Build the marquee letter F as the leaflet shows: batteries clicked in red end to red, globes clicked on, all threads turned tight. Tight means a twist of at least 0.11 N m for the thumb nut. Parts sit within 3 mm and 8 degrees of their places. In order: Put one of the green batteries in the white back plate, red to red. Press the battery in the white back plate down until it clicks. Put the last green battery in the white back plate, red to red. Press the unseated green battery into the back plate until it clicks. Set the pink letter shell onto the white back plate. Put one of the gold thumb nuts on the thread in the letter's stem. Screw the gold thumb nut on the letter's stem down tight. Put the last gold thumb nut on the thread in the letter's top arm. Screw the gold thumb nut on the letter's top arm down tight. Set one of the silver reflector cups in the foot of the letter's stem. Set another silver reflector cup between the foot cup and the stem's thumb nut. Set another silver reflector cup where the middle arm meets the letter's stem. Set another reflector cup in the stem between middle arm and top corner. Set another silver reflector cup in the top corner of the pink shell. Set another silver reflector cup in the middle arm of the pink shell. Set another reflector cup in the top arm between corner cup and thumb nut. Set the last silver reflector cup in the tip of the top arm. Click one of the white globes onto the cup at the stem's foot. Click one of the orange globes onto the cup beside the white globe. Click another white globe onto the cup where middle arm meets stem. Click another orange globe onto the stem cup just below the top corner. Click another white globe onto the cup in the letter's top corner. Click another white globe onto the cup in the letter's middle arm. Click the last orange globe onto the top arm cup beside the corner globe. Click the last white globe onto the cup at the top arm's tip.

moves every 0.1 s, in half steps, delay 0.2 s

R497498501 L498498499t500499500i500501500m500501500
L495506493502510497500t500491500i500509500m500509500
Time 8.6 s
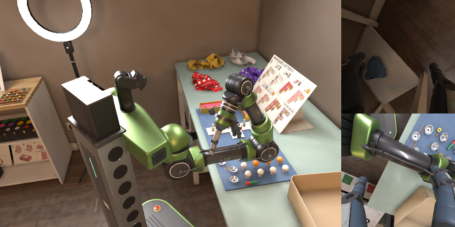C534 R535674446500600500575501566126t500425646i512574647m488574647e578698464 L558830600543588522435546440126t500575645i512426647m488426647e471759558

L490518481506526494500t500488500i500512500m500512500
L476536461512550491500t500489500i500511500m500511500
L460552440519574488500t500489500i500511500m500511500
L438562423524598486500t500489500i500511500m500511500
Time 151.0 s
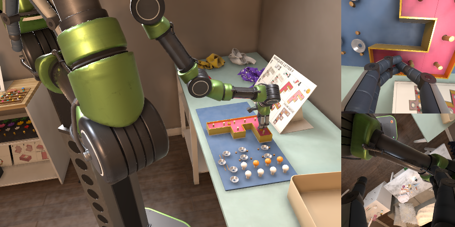C534 R444536356500600500589501455126t500425646i512574647m488574647e478560323 L596719526499600496512504599000t500504643i512499646m488501644e511639503

L501510498499636497500
L501510498500620496500t500491496i500509496m500507497
L501500498500586496500t500490495i500509495
L498488499t500489495i500510495m500508496
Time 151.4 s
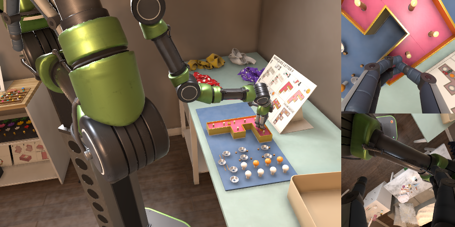C534 R445536356500600500589501455126t500425646i512574647m488574647e478560323 L596719526496600498579505561000t500503643i512500645m488502644e501642504

L498484499499522497500t500489494m500507496
L498484499498508499500t500488494i500510494m500508495
L497490501t500488493i500510494
Lt500487493i500511494m500510494
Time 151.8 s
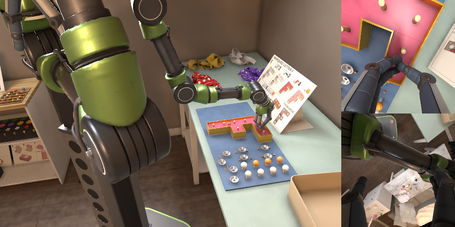C534 R445536356499600500589501455126t500425646i512574647m488574647e477560323 L597718525497600499594503535000t500503643i512500645m488501645e498643504

Lt500487493i500511494m500511494
Lt500486492i500512493
Lm500512494
L500500500500498500500t500488493i500511494m500510494
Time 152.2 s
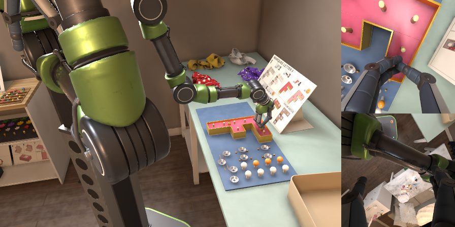C534 R445536356499600500589501455126t500425646i512574647m488574647e477560323 L596717525497600499594503535000t500502642i512500645m488501645e498643504

L500498500500476500500t500493496i500505497m500505497
L499494502500448500500t500504500i500494500m500494500
L499494502500414500500t500514503i500485502m500485502
L498496503500390500500t500515503i500484502m500484502
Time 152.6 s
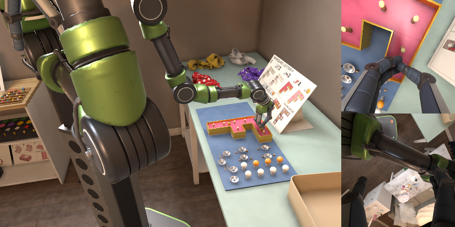C534 R445536356499600500589501455126t500425646i512574647m488574647e477560323 L596717525497600499591504540000t500503642i512499645m488500645e499643503

L501498503502376501500i500488502
L500498504503368499500m500494501
L501498503503366499500
L498498503503366499500
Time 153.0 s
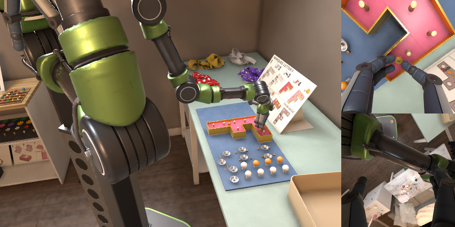C534 R445536356499600500589501455126t500425646i512574647m488574647e477560323 L596717525497600496553505585016t500517645i512484647m488484646e506641503

L497498501502366501500t500499500i500501500
L497498501502366501500m500501500
L496498500502366504500
L496498500502368504500
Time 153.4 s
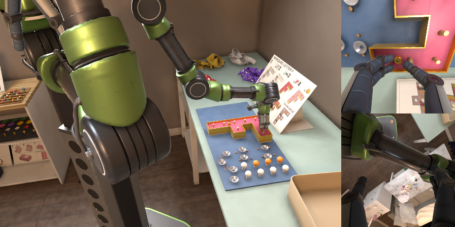C534 R445536356499600500589501455126t500425646i512574647m488574647e477560323 L596717526501600496481504598017t500518645i512484647m488483647e518636503

L496496500501378503500
L496496500501392503500
L495496501499422502500
L496496502499456502500
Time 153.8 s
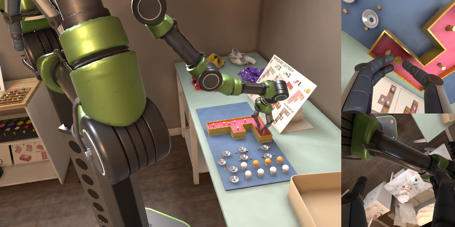C534 R445536356499600500589501455126t500425646i512574647m488574647e477560323 L596717525503600499421503561016t500517645i512484647m488484647e530628506

hold
L497498501
hold
hold
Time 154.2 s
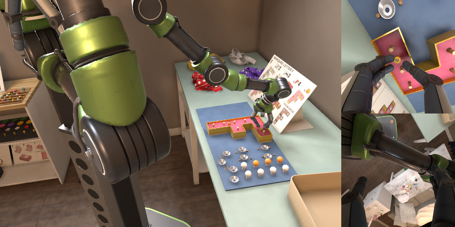C534 R445536356499600500589501455126t500425646i512574647m488574647e477560323 L596717526502600499408502538016t500517645i512484647m488484647e533625508

L500510500
L500520500
L498524499
L497522501
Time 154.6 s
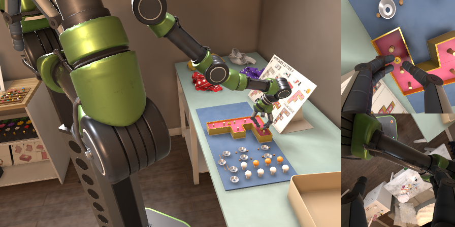C534 R445536356499600500589501455126t500425646i512574647m488574647e477560323 L596718526502600499408502538016t500517645i512484647m488484647e534624508

hold
hold
L496502500
Lm500497501
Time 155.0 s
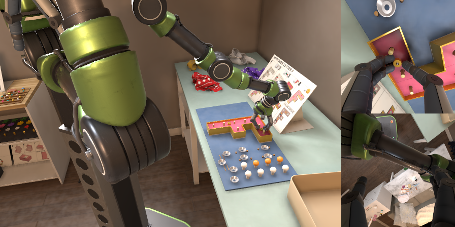C534 R445536356499600500589501455126t500425646i512574647m488574647e477560323 L596721526502600499408502538014t500517645i512484647m488486646e537622508

Lt500500501
hold
Lt500496501i500506500m500503501
Lt500495500m500504500
Lt500495500i500506500m500505500
Lt500499499i500502499m500501499
